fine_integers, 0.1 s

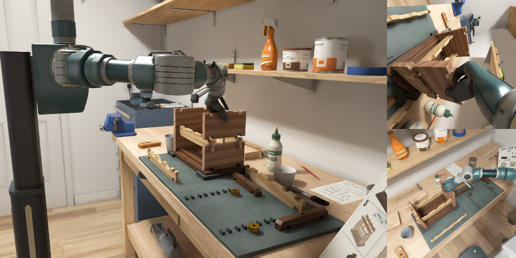R 593 -112 236, 58 1 -82, -6 100 -3, 16, tips 15 30 124, 20 62 125, 5 62 125, -13 60 122, -28 58 109. Base. Camera -14 -1171 448, 41 89 -21, 91 -42 1
59294,-11152,23606,-921,25263,-110,1635,1518,3042,12439,1968,6196,12540,514,6159,12496,-1258,6044,12150,-2756,5826,10921,0,0,0

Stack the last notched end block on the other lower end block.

59370,-11067,23169,-1016,25227,-173,157,1507,5692,11442,2036,4551,11914,523,5509,12246,-1202,5637,12030,-2747,5903,10921,-4,3,0
